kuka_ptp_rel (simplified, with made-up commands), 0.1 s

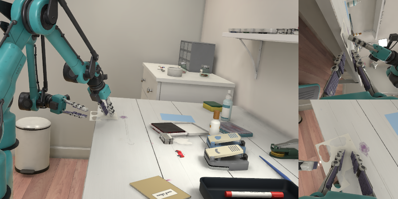R joints -56 40 124 -9 53 15, 481 428 22, 43 42 -80, 69 -72 0, 24. L joints 72 53 164 83 111 -3, 373 474 6, 77 -62 -12, 9 -8 99, 21. Torso joints 50. Camera 170 -955 394, 33 92 -21, 94 -32 10

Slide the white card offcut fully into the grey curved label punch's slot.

R: GRIP(24.1)
L: PTP_REL {A1 -0.91, A2 0.21, A3 0.21, A4 0.02, A5 -0.40, A6 0.07}
L: GRIP(17.0)
